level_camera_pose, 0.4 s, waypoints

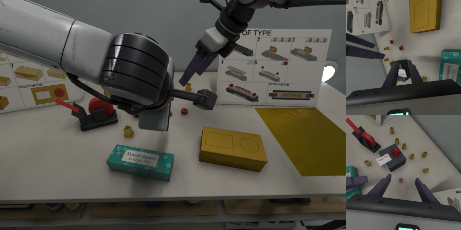R 64 230 465, -39 87 31, 63 0 78, 86. L -13 256 336, 11 71 70, -10 70 -70, 33. Base. Camera 397, 0 65 76, 100 0 0
R516557366461587531563500578086 L497564334511571570490570430033 B500500500

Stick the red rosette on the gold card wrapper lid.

R516557366461587532563500578086 L497564334510571570490570430033 B500500591
